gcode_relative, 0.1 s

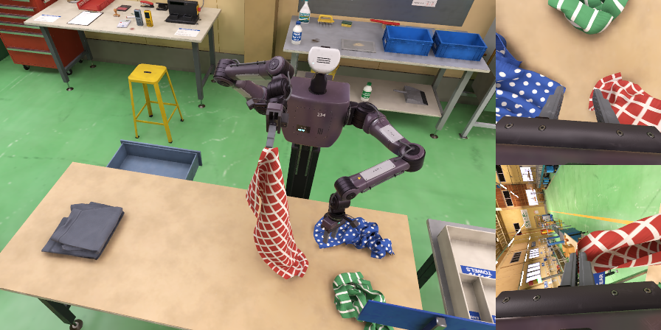R 611 -129 1517, 93 2 -36, -36 0 -93, 3. L 523 155 948, 23 -1 -97, 75 -63 18, 45. Base. Camera 1374 -40 2217, -68 -14 -72, -21 98 1

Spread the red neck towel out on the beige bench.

T1 G91 G1 X1.1 Y1.8 Z10.7 A0.0 B-0.7 C0.0 S5.8
T2 G91 G1 X-5.9 Y0.1 Z4.7 A-0.7 B-0.9 C3.0 S48.0
